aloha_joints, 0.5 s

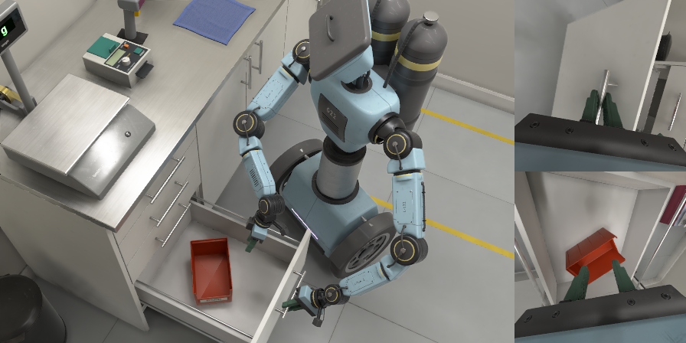R joints 61 -2 -95 70 -142 73 -53, 480 70 289, 42 -1 -91, 64 72 29, 42. L joints 41 52 -88 71 -9 10 -35, 485 313 201, 58 -47 -66, 33 -60 73, 12. Torso joints 6. Camera 1038 831 2090, -35 -46 -82, -82 58 3
[0.711, 0.914, -1.532, 1.232, -0.152, 0.176, -0.617, 0.11, 1.061, -0.027, -1.665, 1.224, -2.475, 1.267, -0.917, 0.38, 0.006]

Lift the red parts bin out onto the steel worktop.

[0.712, 0.914, -1.536, 1.232, -0.152, 0.174, -0.615, 0.00, 0.919, 0.065, -1.469, 1.190, -2.525, 1.164, -0.492, 0.41, 0.005]
